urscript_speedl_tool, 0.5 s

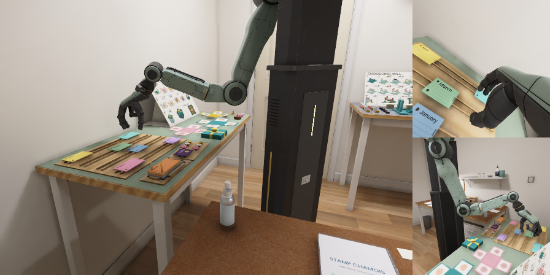R -332 259 1025, 1 100 -1, -93 1 37, 59, tips 20 17 149, 31 95 150, 8 95 150, -13 48 80. Base. Camera 342, 0 30 95, 100 1 0

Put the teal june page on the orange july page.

speedl(in_tool([-0.098, 0.132, 0.053, 0.00, 0.00, 0.00]), a=5)
rq_move(124)
set_thumb([0.000, 0.000, 0.000])
set_index([0.000, 0.000, 0.000])
set_middle([0.000, 0.000, 0.000])
set_ring([0.000, 0.000, 0.000])
set_base([0.000, 0.000, 0.000])
